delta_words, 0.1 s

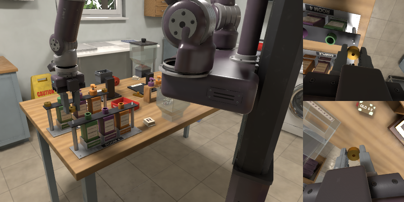R 183 322 1110, 0 100 0, -6 0 100, 27. L -269 337 684, 0 100 0, -74 0 -67, 27. Base. Camera 521, 1 40 92, 100 -3 0

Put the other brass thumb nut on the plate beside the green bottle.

R left 32 up 2 near 31 ccw 19 close 6 L down 6 tipaway 0 close 6 B500500500
